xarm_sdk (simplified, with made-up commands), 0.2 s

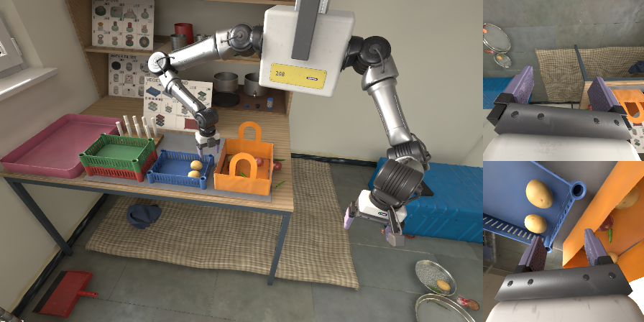R 248 -316 150, -3 -4 -100, -76 65 0, 66. L 550 301 287, 0 0 -100, 0 -100 0, 94. Base. Camera 1028 92 813, -74 -23 -63, -33 94 4
right.set_servo_cartesian([247.5, -316.2, 149.7, -179.9, -2.6, -130.7])
right.set_gripper_position(593)
left.set_servo_cartesian([550.4, 301.3, 287.2, -180.0, 0.0, 0.0])
left.set_gripper_position(850)
base.move(0.0, 0.0, 0.0)

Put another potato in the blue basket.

right.set_servo_cartesian([213.6, -273.8, 151.9, -179.8, -12.1, -134.7])
left.set_servo_cartesian([550.4, 301.4, 287.3, -180.0, 0.0, 0.0])
